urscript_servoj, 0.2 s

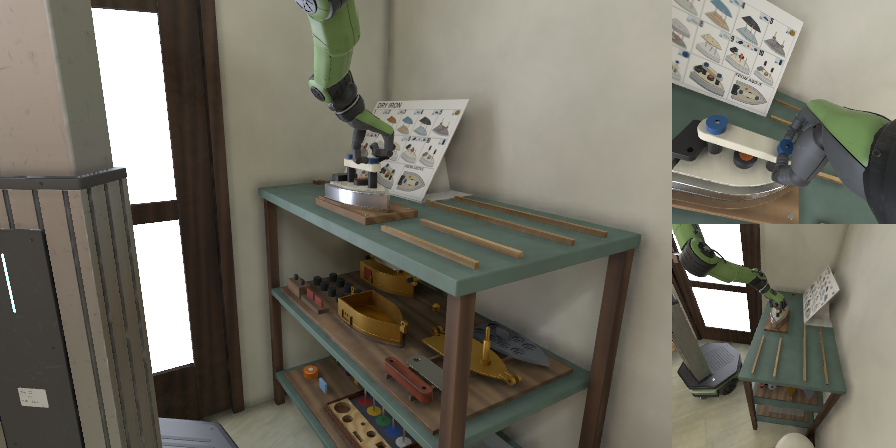R joints -31 52 103 -56 101, 333 -497 918, 18 0 -98, 43 -90 8, 10, tips 17 29 106, 18 65 108, 6 44 74, -10 40 66. Torso joints 881. Base. Camera -692 -530 1050, 96 11 -26, 12 -99 -1
servoj([-0.5417, 0.9021, 1.7927, -0.9803, 1.7630])
rq_move(227)
set_thumb([0.017, 0.029, 0.106])
set_index([0.018, 0.065, 0.108])
set_middle([0.006, 0.044, 0.074])
set_ring([-0.010, 0.040, 0.066])
set_torso([0.881])
set_base([0.000, 0.000, 0.0000])

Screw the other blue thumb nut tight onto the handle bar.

servoj([-0.5089, 0.8730, 1.7962, -1.0572, 1.7827])
rq_move(255)
set_thumb([0.018, 0.041, 0.101])
set_index([0.020, 0.052, 0.101])
set_middle([0.006, 0.044, 0.071])
set_ring([-0.010, 0.040, 0.063])
set_base([0.000, 0.000, 0.0002])
